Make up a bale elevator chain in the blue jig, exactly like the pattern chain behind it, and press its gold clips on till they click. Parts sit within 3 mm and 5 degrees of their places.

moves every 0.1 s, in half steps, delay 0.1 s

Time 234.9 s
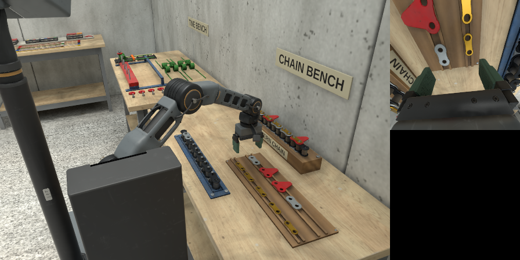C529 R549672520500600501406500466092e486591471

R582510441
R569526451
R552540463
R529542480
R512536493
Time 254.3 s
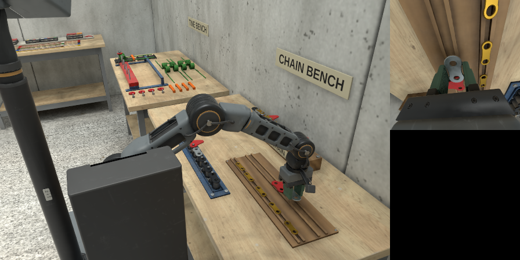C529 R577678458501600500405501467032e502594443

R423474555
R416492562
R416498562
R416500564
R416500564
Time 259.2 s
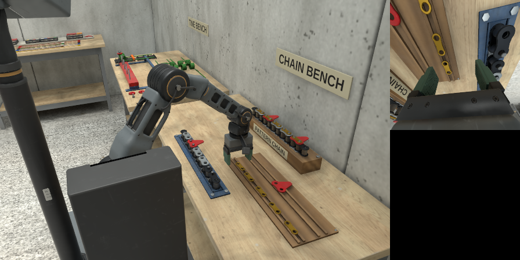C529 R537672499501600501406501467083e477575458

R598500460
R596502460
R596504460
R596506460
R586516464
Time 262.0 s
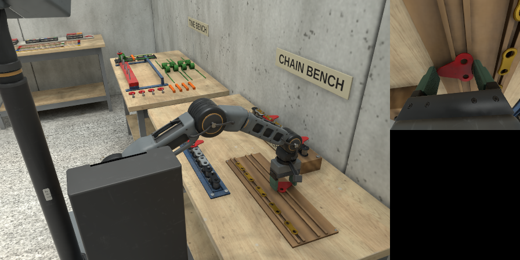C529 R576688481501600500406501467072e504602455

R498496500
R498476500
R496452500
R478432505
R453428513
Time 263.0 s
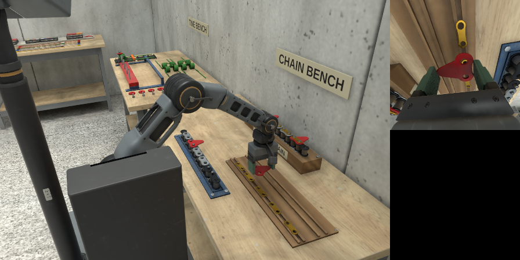C529 R552673487502600500406502467072e488582454

R398500527
R396500529
R398500529
R403502526502498502500
R413504524
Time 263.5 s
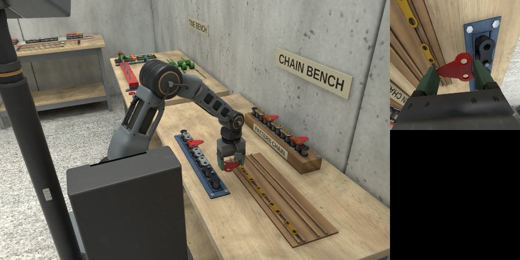C529 R525673494502600500406502467072e472571455

R435510518500500502500
R459514513
R482510505
hold
R498500500
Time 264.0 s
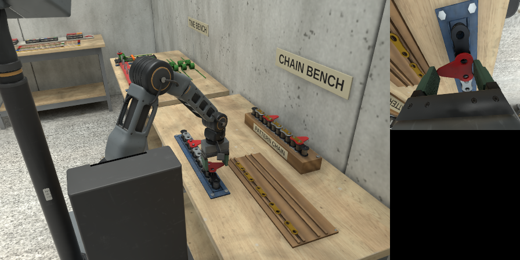C529 R512676498501600501406501467072e466568456

hold
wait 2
R500504500
R500510500
R500514500
R500516500
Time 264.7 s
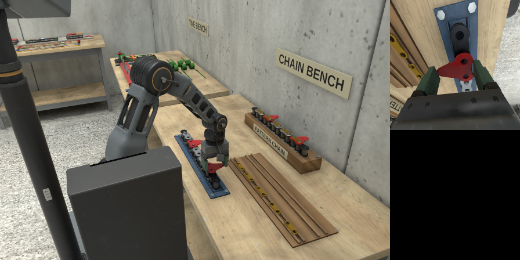C529 R512677498501600501406501467072e466569456

R500516500
R500516498
R500510500
R500504500
hold
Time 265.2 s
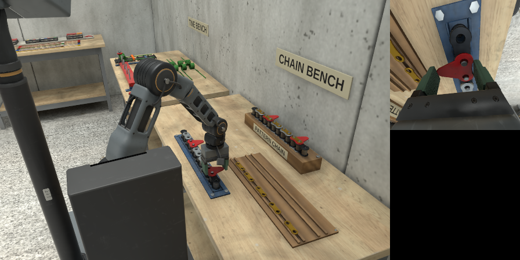C529 R512681498501600501406501467072e468570458

hold
R500500500
hold
hold
hold
R500500500500500500510
R500500500500500500508
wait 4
R500494500500500500514
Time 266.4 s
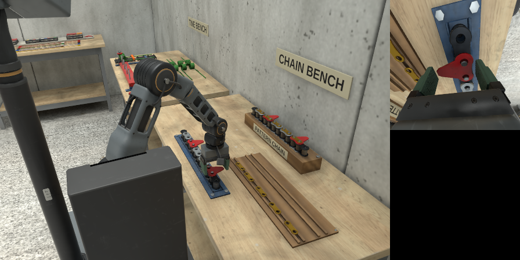C529 R512681498501600501406501467080e468570458

R500478500
R506464494
R523458477
R543466459
R561482444
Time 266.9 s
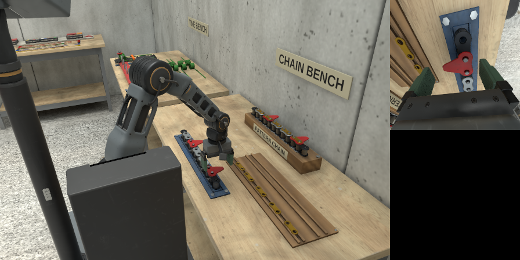C529 R515673494501600501406501467094e466568454

R570494435500500500476
R574500431
R576500429500500500460
R574500429500500500460
R574500431500500498460
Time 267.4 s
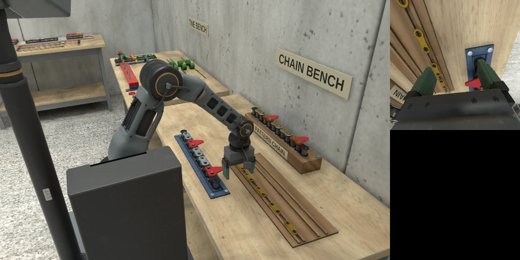C529 R534672477500600501406500467082e473569448

R574500431498500498462
R574502431
R572506431
R566516438
R553532450
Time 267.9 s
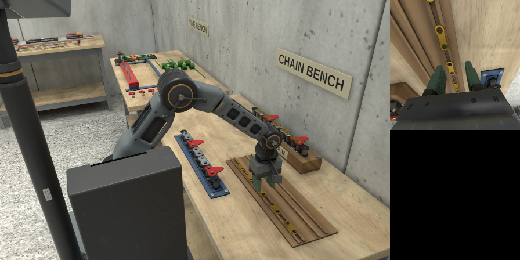C529 R554673458501600500406501467040e484575442

R534540468
R517538485
R506528496
R500516500
hold
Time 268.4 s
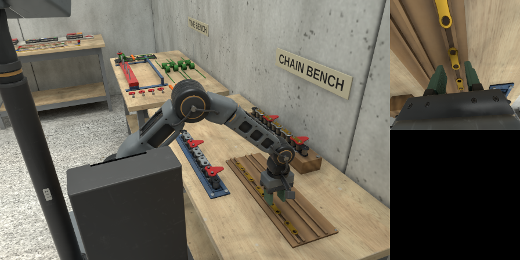C529 R561681452501600500406501467040e493582440

hold
hold
R502516494500502500493
R503532490
R503532492
R502520498
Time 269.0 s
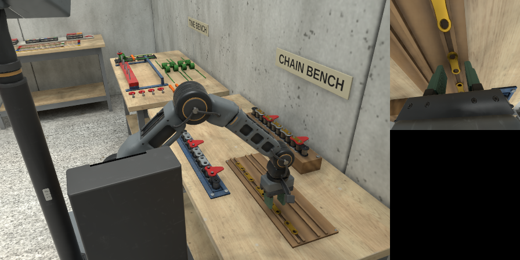C529 R561685451501600500405501468040e495584440

R500512500
R500508500
hold
hold
R500500500500500500477
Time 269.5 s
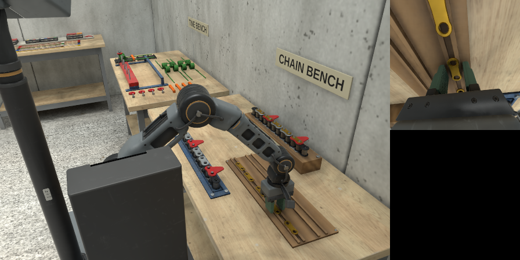C529 R562689450501600500405501468033e496585440

hold
hold
hold
hold
hold
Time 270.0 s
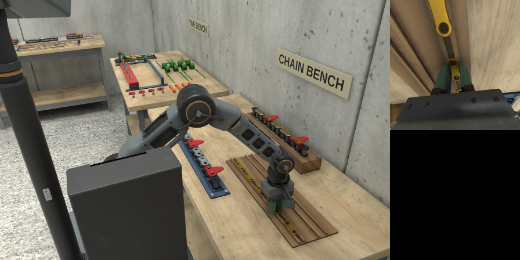C529 R562689450501600500405501468021e496585440

R500496500
R500474500
R496450504
R483432521
R469430544
R454450569
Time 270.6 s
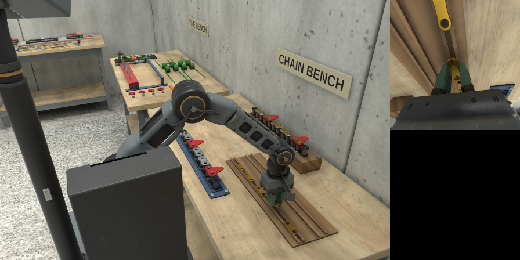C529 R560680452501600500405501468021e492581440

R443480586
R440496592
R440500592
R438500592
R438500592
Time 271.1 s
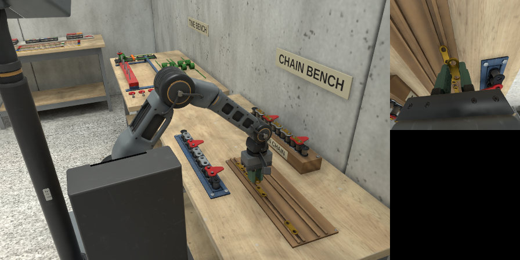C529 R545673474501600500405501468021e481574448

R438500592
R438500594
R438500594
R440500592
R440500592
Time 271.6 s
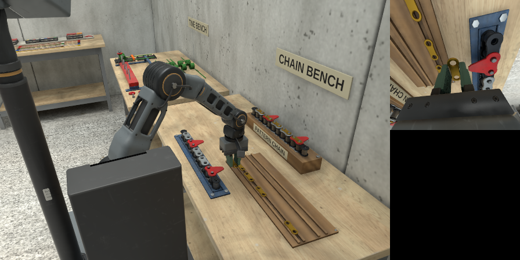C529 R528673499501600500405501468021e474573458

R440500592
R438500592
R438500594
R438500594
R440500590
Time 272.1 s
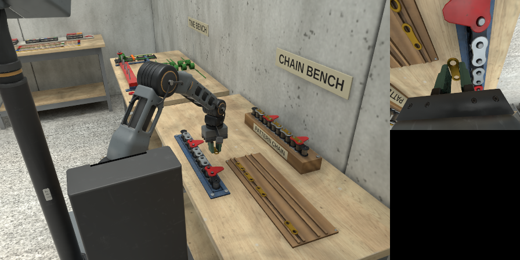C529 R511673524501600500405501468021e468576469

R440500592
R440500592
R438500592
R438500592502498500500
R443502586
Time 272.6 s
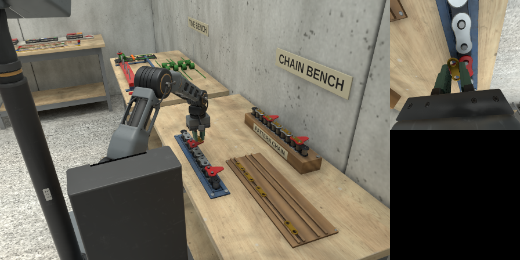C529 R495673549501600500405501468021e462583482

R451506577
R462512559
R474514538
R489510517
hold
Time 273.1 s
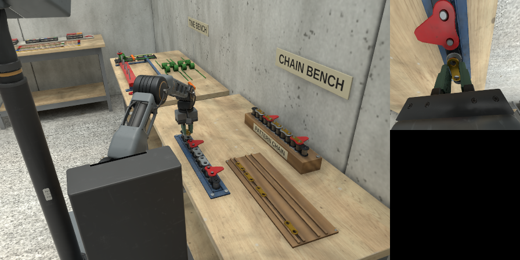C529 R482675567501600501406501467021e458593492

R500500500
hold
R500500500
R500506500
R500512502
R500516502
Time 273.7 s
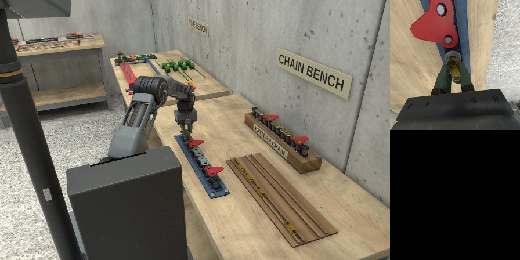C529 R482676568501600501406501467021e458594493

R500516500
R500518500
R500522500
R500524500
R500532500
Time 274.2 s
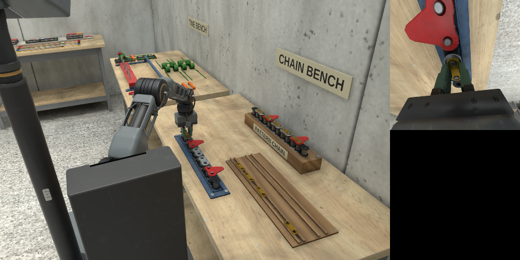C529 R482679568501600501406501467021e458596494

hold
hold
R500516500
R500504500498500500510
R500502500498500500507
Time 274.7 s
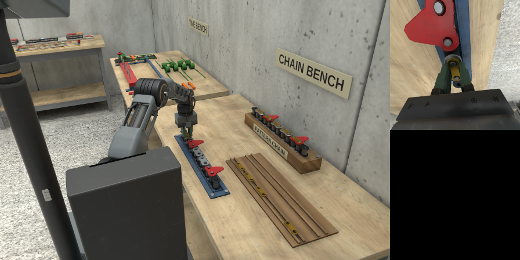C529 R482679568501600502406501467021e458596494

hold
R500500500
R500496500500500500514
R500486500
R504474496
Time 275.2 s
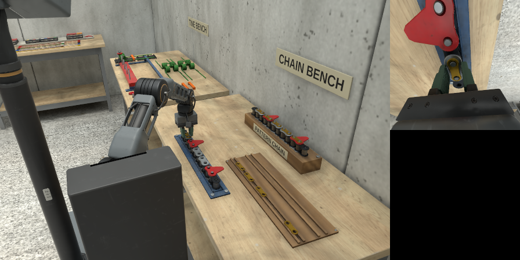C529 R482679568500600501406501467028e458596494

R521464479
R543462459
R564476440
R576492429
R581498425
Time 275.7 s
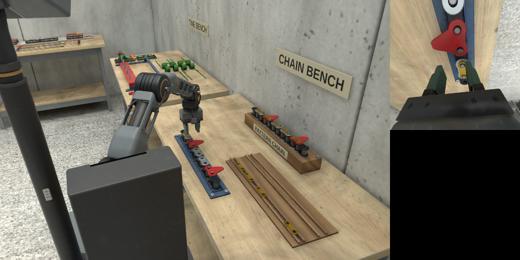C529 R491672560500600501406501467042e461589487

R583498422
R581500425
R581500425
R579500425
R579500425
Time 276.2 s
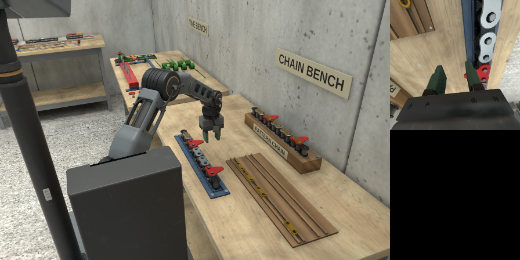C529 R513671540500600501406501467042e470583477

R581502425
R579508427
R568524435
R551540451
R528544472
